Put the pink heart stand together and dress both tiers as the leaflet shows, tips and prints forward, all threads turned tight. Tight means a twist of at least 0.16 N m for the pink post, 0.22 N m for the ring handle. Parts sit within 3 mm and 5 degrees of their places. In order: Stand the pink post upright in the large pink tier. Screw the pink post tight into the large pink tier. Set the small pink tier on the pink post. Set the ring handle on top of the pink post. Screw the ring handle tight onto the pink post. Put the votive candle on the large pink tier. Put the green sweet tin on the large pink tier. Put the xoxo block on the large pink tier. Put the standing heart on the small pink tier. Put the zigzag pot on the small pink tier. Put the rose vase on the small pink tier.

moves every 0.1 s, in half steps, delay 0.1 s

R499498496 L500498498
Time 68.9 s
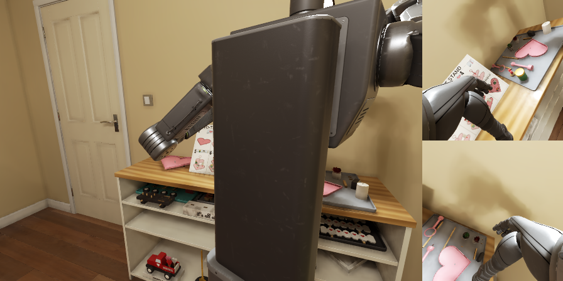C513 R616511483500600500567500574080t513490603i518589604m503590605r489590602l476588586e631452397 L524558480500600500432500426081t513510603i518411604m503410605r489410602l476412586e457537413

R499504496 L500504498
R499518496e498520502 L500518498e500518502
R499536496e500538502 L501536496e500536500
R499556496e500554502 L501554496e502552498
R500560498e500560502 L501560496e502556498
R502562498e500560502 L500562498e502556498
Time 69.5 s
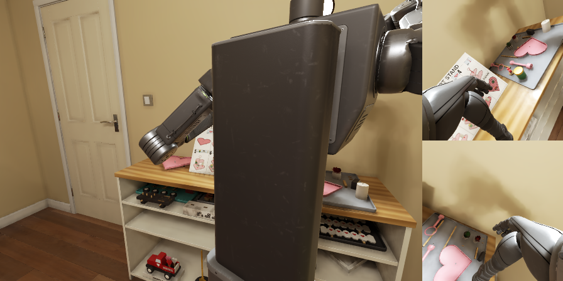C513 R616517483500600500567500574080t513490603i518589604m503590605r489590602l476588586e632459397 L524564479500600500432500426081t513510603i518411604m503410605r489410602l476412586e458544413

R501556496e500558502 L500556498e500556500
R499550496e498554500 L500550498e500554502
R499538496e498548498 L499538496e499552508
hold
hold
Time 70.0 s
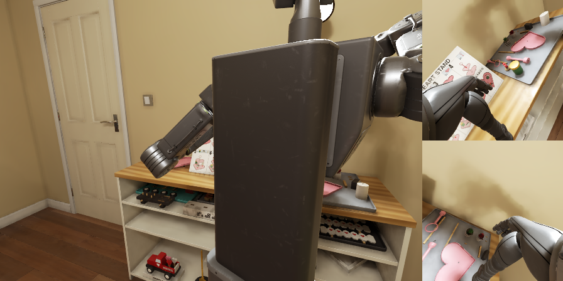C513 R616528483500600500567500574080t513490603i518589604m503590605r489590602l476588586e631469397 L524575479500600500432500426081t513510603i518411604m503410605r489410602l476412586e457554413

hold
hold
hold
L500500498 E489498
E463493
E428486
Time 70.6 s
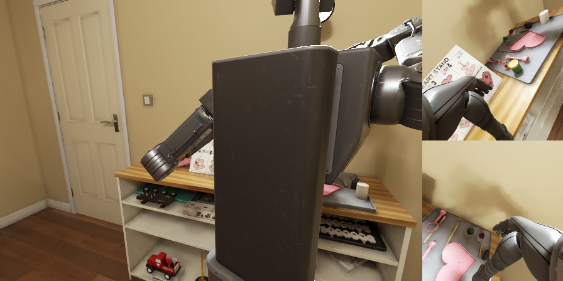C513 R616528483500600500567500574080t513490603i518589604m503590605r489590602l476588586e631469397 L524575479500600500432500426081t513510603i518411604m503410605r489410602l476412586e457555413

E395479
E374475
E370474
E383477
E412483
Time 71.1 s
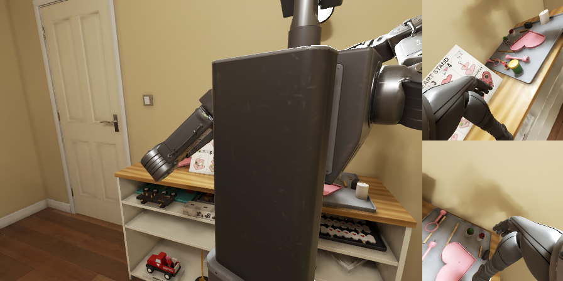C513 R616528483500600500567500574080t513490603i518589604m503590605r489590602l476588586e631469397 L524575480500600500432500426081t513510603i518411604m503410605r489410602l476412586e457555413

hold
hold
hold
hold
hold
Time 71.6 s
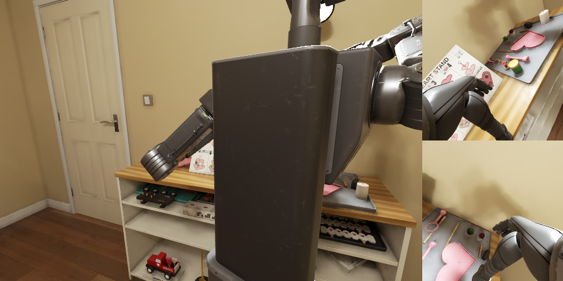C513 R616528483500600500567500574080t513490603i518589604m503590605r489590602l476588586e631469397 L524575480500600500432500426081t513510603i518411604m503410605r489410602l476412586e457555413

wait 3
Rr500496501
Ri501500500m501500500r500476499l501487505
Ri502500500r501449481l504461502
Rm502500500r502449459l506446482
Rr503469456l505459462
Rl503482463
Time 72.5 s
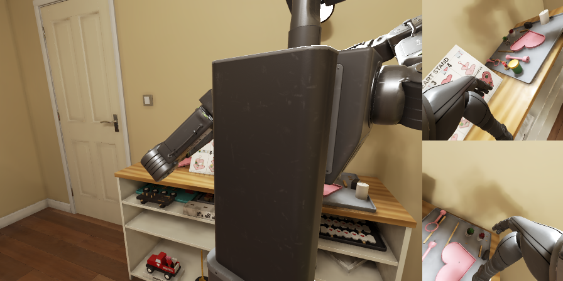C513 R616528483500600500567500574080t513490603i520589604m505590605r492533562l482532563e631469397 L524575480500600500432500426081t513510603i518411604m503410605r489410602l476412586e457555413

Rr500500489
Rr500501497l501500495
Rr500500498l501500498
Lr500504501
Rl500500499 Li501500500m501500500r500524499l501513505
Rl500500499 Li502500500r501551481l504539502
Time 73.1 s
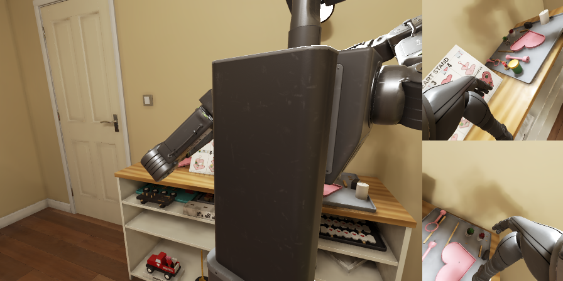C513 R616528483500600500567500574080t513489603i520589604m505590605r492534556l483532551e631469397 L524575480500600500432500426081t513510603i518411604m503410605r489412603l476412586e457555413

Lm502500500r502551460l506554482
Lr502531456l505541462
Lr502508470l503518463
hold
Ll501500495
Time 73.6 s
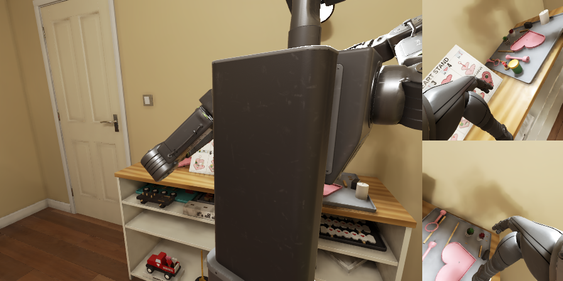C513 R616528483500600500567500574080t513489603i520589604m505590605r492533555l482532550e631469397 L524575480500600500432500426081t513510603i520411604m505410605r491466558l482468554e457555413

Lr500500499l500500498 B500501500
B501506501
Ll500500499 B502515503
Ll500500499 B503525505
B504534507
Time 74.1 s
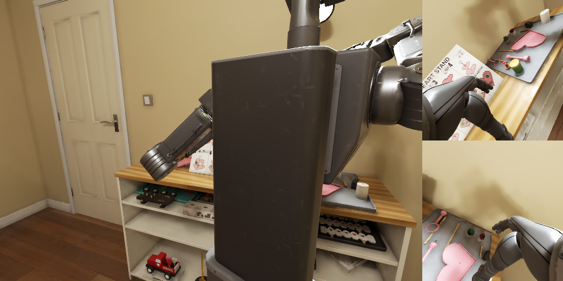C513 R614528485499600500567500574080t513489603i520589604m505590605r492533555l482532550e628469402 L522575482500600500433500426081t513511603i520411604m505410605r492466556l482468551e454555417

B505541509
B506548511
B506554512
B507558512
B507561513
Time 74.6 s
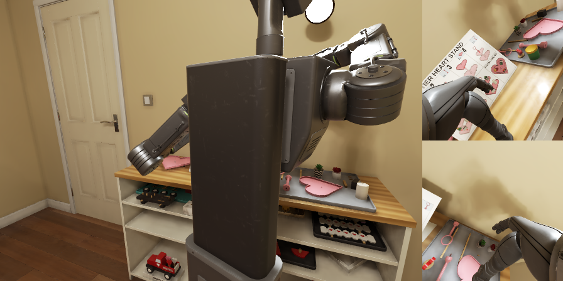C513 R594528506500600500564500577080t513489603i520589604m505590605r492533555l482532550e609469424 L502575499500600500435500424081t513511603i520411604m505410605r492466556l482468550e435555432

B507563514
B507564514
B507563513
B507561512
B507557512
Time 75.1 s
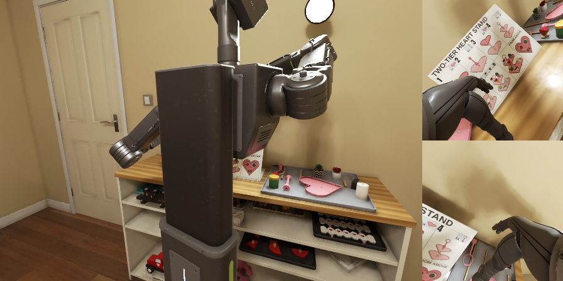C513 R565528533500600500561500580080t513489603i520589604m505590605r492533555l482532550e585469451 L473576521500600500439500421081t513511603i520411604m505410605r492466556l482468550e410555451

B506552511
B506545510
B505538508
B504530507
B502522505
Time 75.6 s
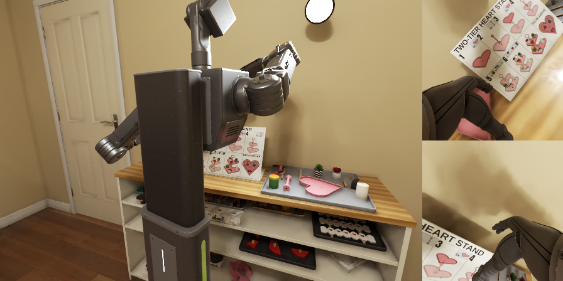C513 R543528552500600500558500582080t513489603i520589604m505590605r492533555l482532550e568469469 L452576537500600500442500419081t513511603i520411604m505410605r492466556l482468550e393555464

B501512503
hold
hold
hold
hold
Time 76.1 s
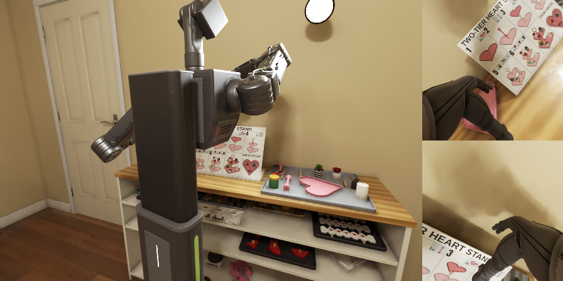C513 R539528555500600500557500582080t513489603i520589604m505590605r492533555l482532550e565469471 L448575539500600500443500418081t513511603i520411604m505410605r492466556l482468550e390555465

hold
hold
hold
hold
R518506481500486500500t500502501i500495501m500498500
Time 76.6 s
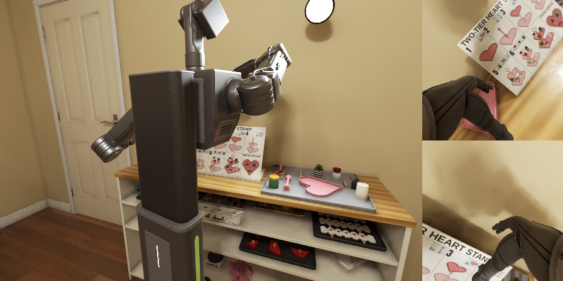C513 R539528555500600500557500582080t513489603i520589604m505590605r492533555l482532550e565469471 L448575540500600500443500418081t513511603i520411604m505410605r492466556l482468550e390555465

R530516465500472500500t500507501i500490501m500492500
R550532443500452500500t500511501i500486501m500488500
R564544428500440500500t500512501i500488500m500488500
R575556420500430500500t500512500i500489500m500488500e616528414
R578566417500428500500t500512500i500489500m500488500e613540408
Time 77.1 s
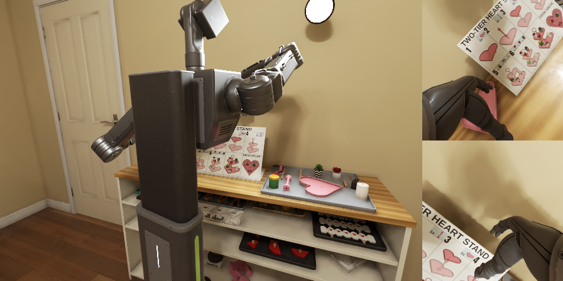C513 R547534547500600500535500594062t513501605i520574605m505577605r492533555l482532550e582472461 L448575540500600500443500418081t513511603i520411604m505410605r492466556l482468550e390555465

R578574414500426500500t500512500i500488500m500488500e603550407
R576582415500426500500t500512500i500488500m500488500e593560406
R579590415500426500500t500511500i500494500m500489500e582566407
R579598415500426500500t500509500i500495500m500495500
R582606415500428500500t500503500m500496500
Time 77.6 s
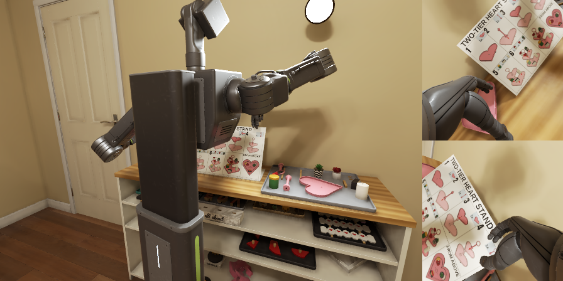C513 R562549531501600500484500599028t513518605i520559606m505560605r492533555l482532550e600483442 L448575539500600500443500418081t513511603i520411604m505410605r492466556l482468550e390555465

R582614415500428500500m500499500
R582620415501428499500t500507498i500495499m500494499r500500499l500501499
R581624416501426499500t500502500i501500500m500499500r500501500l500501500
R579626415501426499500i500501500
R578626417501428499500r500500501
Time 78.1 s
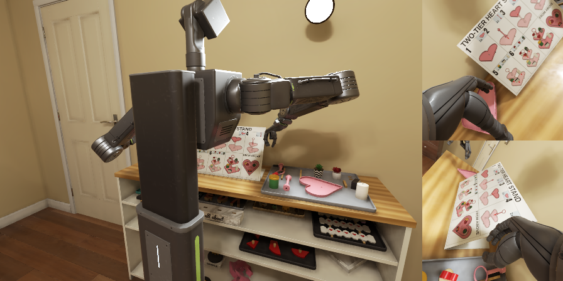C513 R579573514501600500439500579019t513524604i520555605m505555605r492534555l482533550e608506428 L448575539500600500443500418081t513511603i520411604m505410605r492466556l482468550e390555465

R572618422501432499500e495586479
R565606430501438499500l500499500e491566495
R552584444503450500500
R537564458503462500500
R522538474
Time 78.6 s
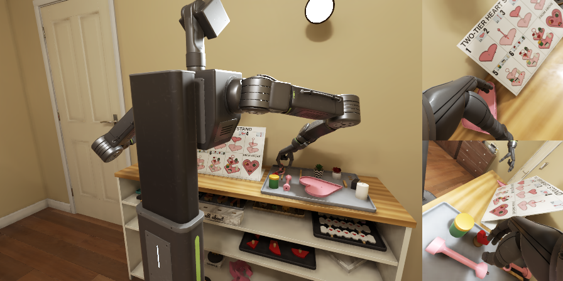C513 R593596500500600502411499545022t513522605i520557605m505557605r492534556l482532550e607520425 L448575539500600500443500418081t513511603i520411604m505410605r492466556l482468550e390555465

hold
hold
hold
hold
R500498500500498500500
hold
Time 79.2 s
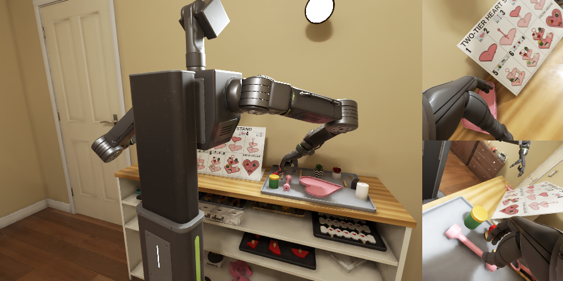C513 R594598498500600502409499541022t513522605i520557605m505557605r492534556l482532550e606521425 L448575539500600500443500418081t513511603i520411604m505410605r492466556l482468550e390555465

R500508500499498499500
R499524501496500499500
R499538501
R499546501496500502500
R497546500
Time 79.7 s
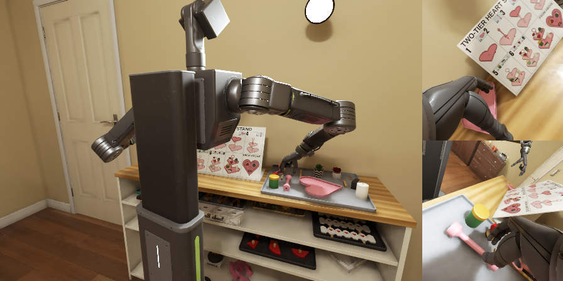C513 R594602498500600500408500540022t513522605i520557605m505557605r492534556l482532550e605524428 L448575539500600500443500418081t513511603i520411604m505410605r492466556l482468550e390555465

R499542499
R499532499
R500520497
hold
hold
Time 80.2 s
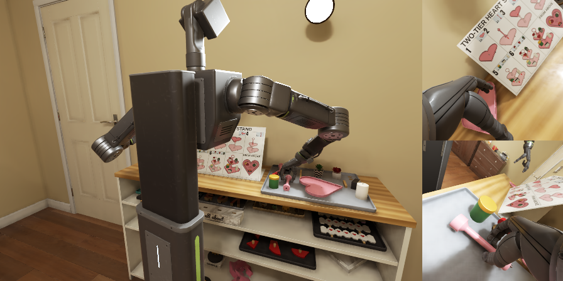C513 R594609499500600499408500540022t513522605i520557605m505557605r492534556l482532550e603528430 L448575539500600500443500418081t513511603i520411604m505410605r492466556l482468550e390555465

R499498499t500506500i500495500m500495500
hold
Rt500506500i500494500m500495500
Rt500506500i500494500m500495500
Rt500505500i500494500m500495500
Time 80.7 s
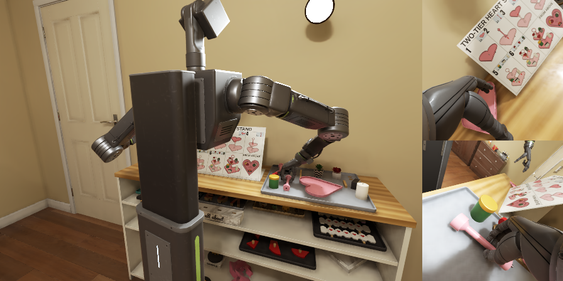C513 R594609499500600499408500540011t513528605i520552606m505552605r492534556l482532550e603528430 L448575539500600500443500418081t513511603i520411604m505410605r492466556l482468550e390555465

Rt500501500i500499500m500494500
Rt500506498i500497499m500498499r500500499
Rt501511496i499496498m500497498r500500498l501501498
Rt501516495i499494498m499496497r500500497
Rt501514495
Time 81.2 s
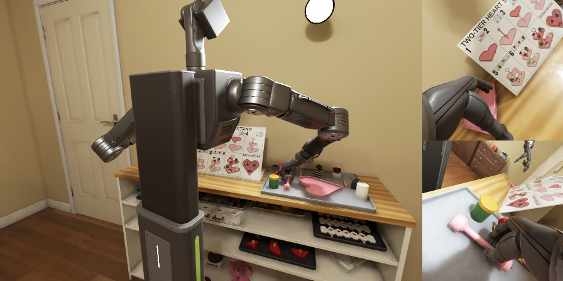C513 R594609499500600499408500540008t513529605i520550606m506550606r492534555l482533549e603528430 L448575539500600500443500418081t513511603i520411604m505410605r492466556l482468550e390555465

Ri499492498m499493497r500500498l500500498
Rr500500498l500500498
Rr500500498
hold
Ri498493497m500494497r500500498l500500498
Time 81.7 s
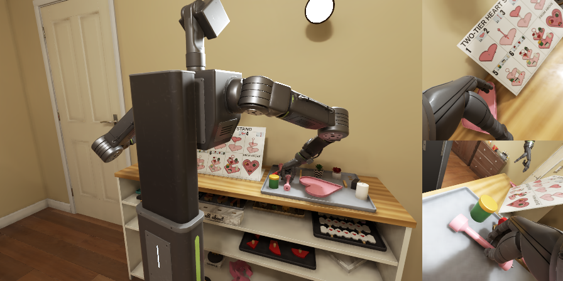C513 R594609499500600499408500540007t512529605i520549606m505549606r492534551l482533546e603528430 L448575539500600500443500418081t513511603i520411604m505410605r492466556l482468550e390555465

hold
hold
Rr500501498l500501498
hold
hold
hold
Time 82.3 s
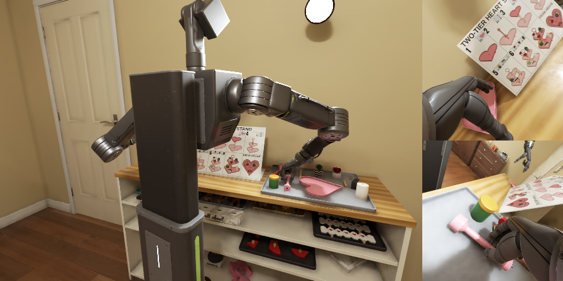C513 R594609499500600499408500540007t512529605i520549606m505549605r492534548l482534543e603528430 L448575539500600500443500418081t513511603i520411604m505410605r492466556l482468550e390555465

R493472490510500495500t502514496r500501499l500501499e515474473
R484446482519500491500
R468412470538500483500
R452394463550500478500
R437388465559500475500
R428396474563500474500
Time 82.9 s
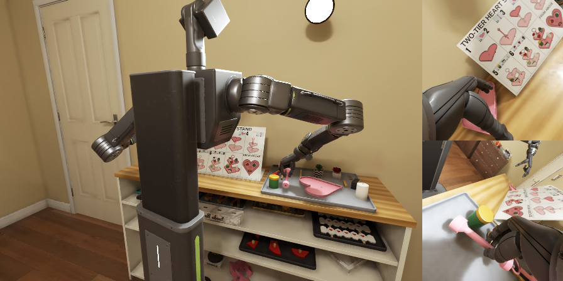C513 R589594494512597523408501540007t513529605i520549606m505549605r492535547l482535543e609518412 L448575539500600500443500418081t513511603i520411604m505410605r492466556l482468550e390555465

R423414486563500474500e503460415
R419432496563500474500e498482432
R415448503560500477500e490520449
R414462510560498479500e481562450
R414472516560498479500
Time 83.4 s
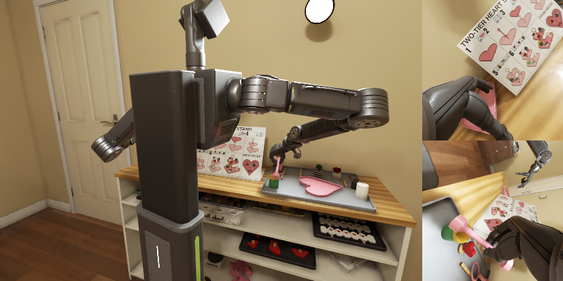C513 R575581494527578556409502541007t513529605i520549606m505549605r492535547l482535543e608517398 L448575539500600500443500418081t513511603i520411604m505410605r492466556l482468550e390555465

R414484521564498475500
R415492527567500472500
R415500530568502471500
R416506531568504471500
R418510533567506472500
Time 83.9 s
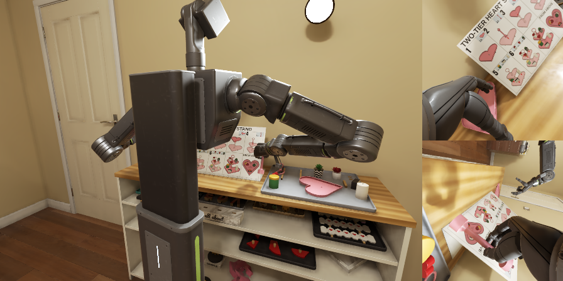C513 R558577501535542584408499539007t513529605i520549606m505549605r492535547l482535543e595545391 L448575539500600500443500418081t513511603i520411604m505410605r492466556l482468550e390555465

R426514530561506472500
R437516523550506476500
R455518516536504482500
hold
hold
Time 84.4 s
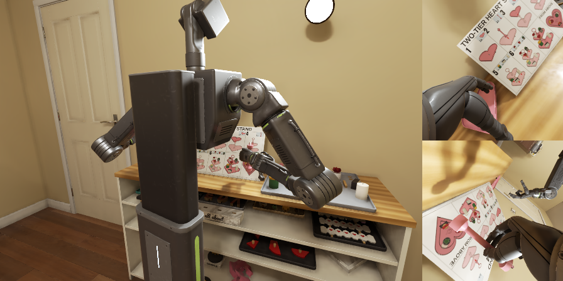C513 R545578506541503591409498541007t513529605i520549606m505549605r492535547l482535543e565569385 L448575539500600500443500418081t513511603i520411604m505410605r492466556l482468550e390555465

hold
hold
hold
hold
hold
B500503501
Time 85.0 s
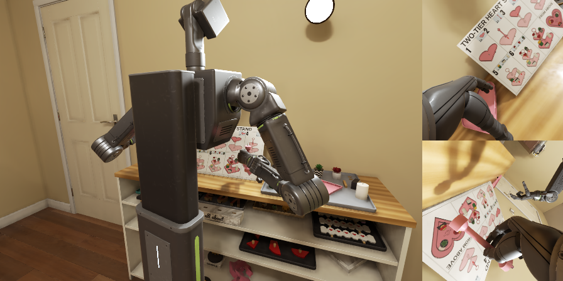C513 R544579507541501591409498541007t513529605i520549606m505549605r492535547l482535543e563570385 L448575539500600500443500418081t513511603i520411604m505410605r492466556l482468550e390555465

B499511506
B496525512
R493498502 B494539519
B493550524
B492557528
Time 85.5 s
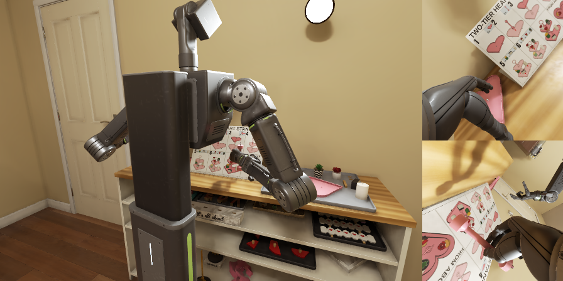C513 R524579518536501593407498536007t513529605i520549606m505549605r492535547l482535543e552570396 L426575545500600500447500415081t513511603i520411604m505410605r492466556l482468550e376555467

B491559529
B491558528
B492552525
B494543521
Rt501514495m500495498r499501499 B496531515
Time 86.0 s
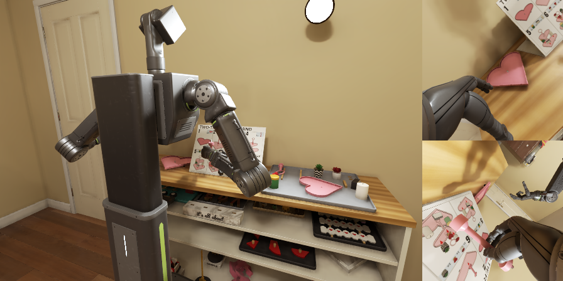C513 R493579532528501596404499528007t513529605i520549606m505549605r492535547l482535543e529570414 L393576551500600500455500411081t513511603i520411604m505410605r492466556l482468550e347555469

B498517508
B499509504
B500513507
B501526513
B501541520
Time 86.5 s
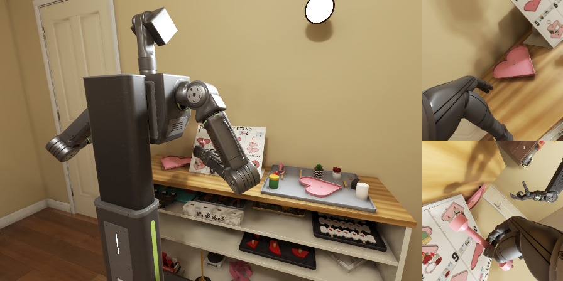C513 R484579536525501597403498525007t513530605i520549606m506549605r491536547l481535542e522570421 L384574552499600500458500409081t513511603i520411604m505410605r492466556l482468550e338555470

B501552525
B500558528
B500560529
B500558528
B501551526
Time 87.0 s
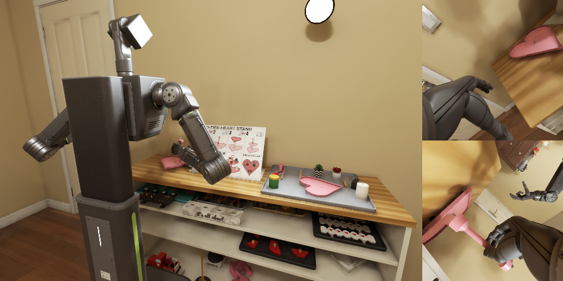C513 R443579554515501599401499515007t513530605i520549606m506549605r491536547l481535542e498570441 L342576560500600500467500405081t513511603i520411604m505410605r492466556l482468550e310555472

B501541521
B501529514
B500515507
hold
hold
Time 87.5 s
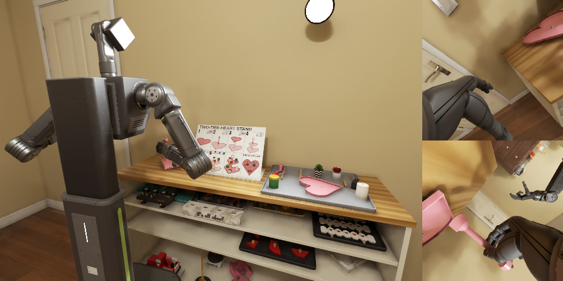C513 R430579559511501599401499511007t513530605i520549606m506550605r491536547l481535542e486570449 L328576561500600500471500404081t513511603i520411604m505410605r492466556l482468550e297555472

hold
hold
hold
hold
hold
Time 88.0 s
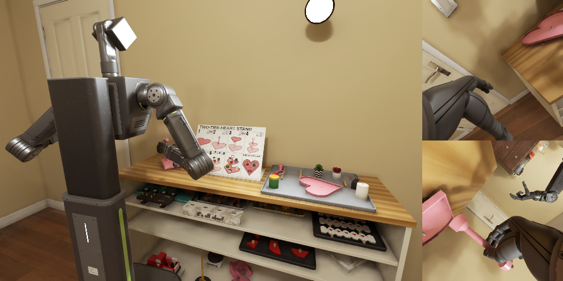C513 R431579559511501599401499511007t513530605i520549606m506550605r491536547l481535542e486570449 L329575561500600500471500404081t513511603i520411604m505410605r492466556l482468550e297555472

hold
R511504528
R519510563
R530516604
R538522626
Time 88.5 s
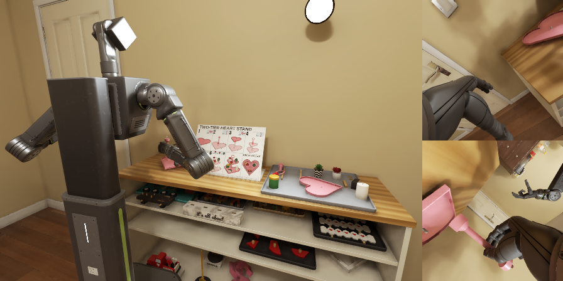C513 R434581569511501599401498511007t513530605i520549606m506550605r491536547l481535542e487571456 L329575560500600500471500404081t513511603i520411604m505410605r492466556l482468550e297555472

R535528618500502500500
R530528591
R517522552
R508510523
hold
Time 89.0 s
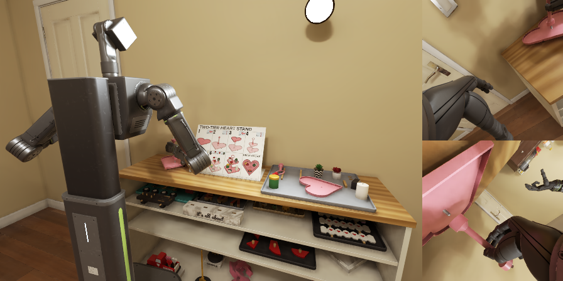C513 R438585584512501599401499512007t513530605i520549606m506550605r491536547l481535542e484572470 L329575561500600500471500404081t513511603i520411604m505410605r492466556l482468550e297555472

hold
hold
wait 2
L518504504502506499500t500495501i500508501m500506500e487490510
L540510510502512499500t500489501i500514501m500511500e470480524
L570522519503522498500t500489501i500514501m500512500e454468549
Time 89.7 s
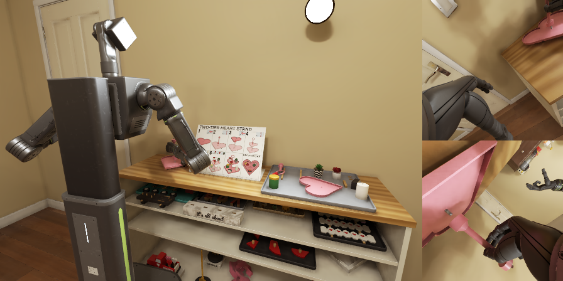C513 R438585584512501599401499512007t513530605i520549606m506550605r491536547l481535542e484572470 L330576561500600500469500405081t513508604i520416605m505413605r492466556l482468550e296554474

L594530526505528497500t500487500i500511500m500512500e463480569
L613536531507534496500t500488500i500511500m500512500
L624538534509538495500t500488500i500511500m500512500
L630540536509540495500t500487500i500511500m500512500
R501500497501500502500 L632540536510540494500t500489500i500511500m500512500
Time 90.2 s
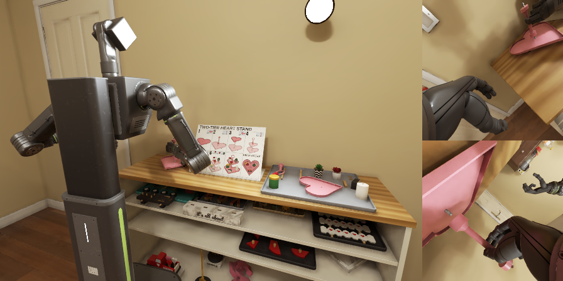C513 R438585584512501599401499512007t513530605i520549606m506550605r491536547l481535542e484572470 L350582567502600503451504413044t513490605i520435606m505432605r492466556l482468550e292554490

L632540536510540492500t500490500i500506500m500508500
L632540536510540492500t500497500i500505500m500505500
L632540536508542493500t500497500m500503500
R502498499 L632540536509542495500t500497499i500503499m500502499e580548579
L632540536509542495500t501485496i499508497m500508497r500500498l500499498
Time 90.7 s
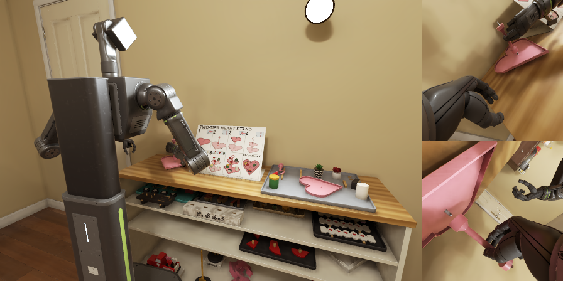C513 R438586584512501599401498512007t513530605i520549606m506550605r491536547l481535542e483572470 L376591575507599507429510430024t513480605i520444606m505443605r492466556l482468550e304563508

L632538536510540494500t500498500i500501500m500501500r500500499l501500500
L632538536510540492500t501491498i500504499m500504499r500500498l501500499
L630538536510540492500t499506502i501496502m500497502r500500501l500500501
L621534533509538495500m500498501
L608530529507534496500i500496501l500500501
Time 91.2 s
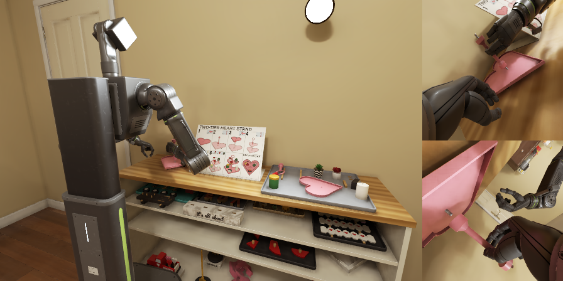C513 R438585585512501599401498512007t513530605i520549606m506550605r491536547l481535542e483572470 L401600583512599510413516453013t513472604i520447605m505446605r492466555l482467550e321569522

L586522523507526496500
L563516515505518497500
L539508508
L518504504502506499500
hold
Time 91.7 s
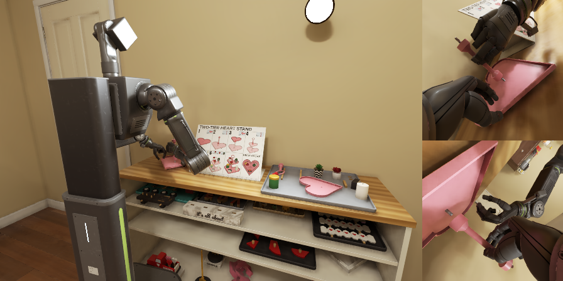C513 R438585585512501599401498512007t513530605i520549606m506550605r491536547l481535542e483572470 L416604587515598511407518467020t512477605i520444605m505445605r492466556l482467550e331569529

hold
R499498498
hold
hold
hold
L498496497
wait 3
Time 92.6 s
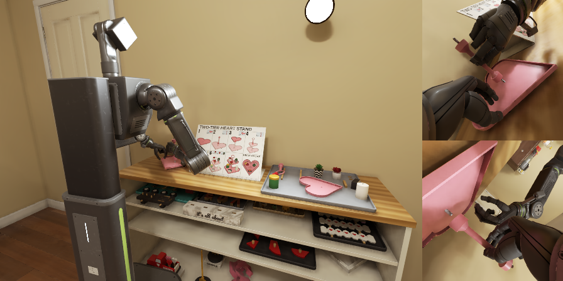C513 R438585584512501599401498512007t513530605i520549606m506550605r491536547l481535542e483572470 L416604587516598511407519468020t512477605i520444605m505445605r492466556l482467550e331569529

hold
R498504497497500499500 L499514498
R499510494496500497500 L497526499499500498500
R499510494 L497536499
L497534499
R498502497 L499524498
